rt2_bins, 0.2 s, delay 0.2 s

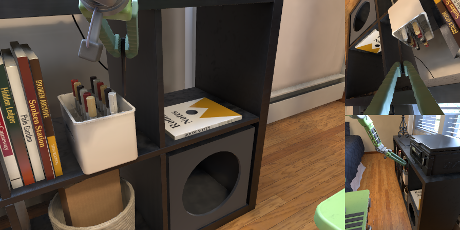R 407 -654 708, -39 -77 -50, 86 -49 9, 7. Camera 630 -82 825, -46 -78 -42, -86 52 -2

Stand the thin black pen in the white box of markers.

0 127 129 120 125 126 129 255
